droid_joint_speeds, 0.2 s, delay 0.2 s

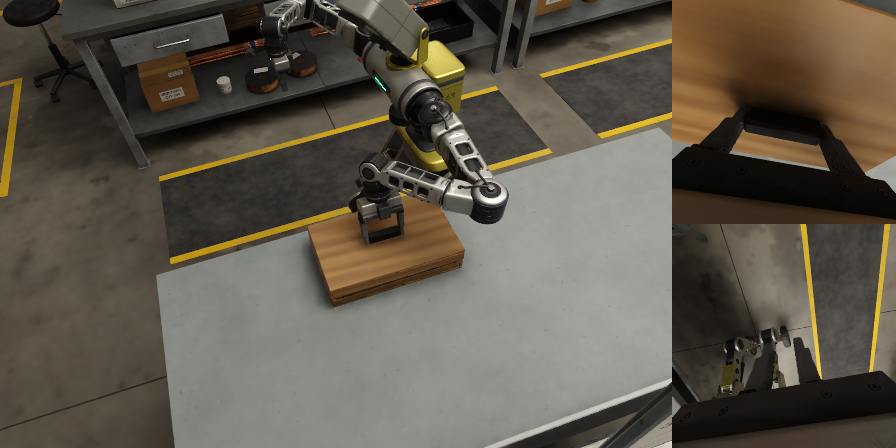R joints 99 71 -79 124 -76 105 58, 340 -281 191, 0 0 -100, -6 -100 0, 26. L joints 73 87 -72 140 -103 105 -45, 282 370 103, 3 32 -95, -100 9 0, 90. Torso joints 365. Base. Camera 652 1148 1238, -18 -60 -78, -92 38 -8

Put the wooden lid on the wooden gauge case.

[0.00, 0.00, 0.00, 0.00, 0.00, 0.00, 0.00, 0.77, -0.03, 0.01, -0.02, 0.00, -0.04, -0.04, 0.00, 0.27, 0.000, 0.000, 0.000, 0.00]
